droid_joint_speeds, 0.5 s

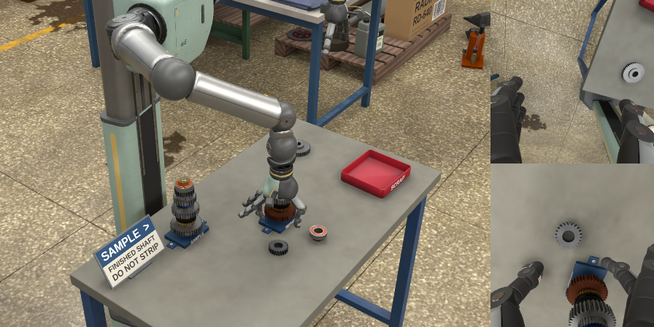R joints 101 44 -124 88 -63 9 -54, 565 -323 909, 0 1 -100, -99 -14 0, 79, tips 0 -49 145, 23 100 132, 0 48 147, -23 102 129. L joints 141 63 -136 113 -85 20 -139, 452 402 1105, -1 0 -100, 0 -100 0, 126, tips 0 76 145, 23 -74 147, 0 -74 147, -23 -74 147. Torso joints 791. Base. Camera 1087 -1655 2048, -35 75 -56, 91 43 0

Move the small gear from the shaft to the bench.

[0.22, -0.05, 0.25, 0.40, -0.32, 0.04, 0.60, 0.36, 0.000, 0.000, 0.000, 0.000, 0.000, 0.000, 0.000, 0.000, 0.000, 0.000, 0.000, 0.000, 0.00, 0.00, 0.00, 0.00, 0.00, 0.00, 0.00, 0.00, 0.000, 0.000, 0.000, 0.000, 0.000, 0.000, 0.000, 0.000, 0.000, 0.000, 0.000, 0.000, 0.000, 0.000, 0.000, 0.000]
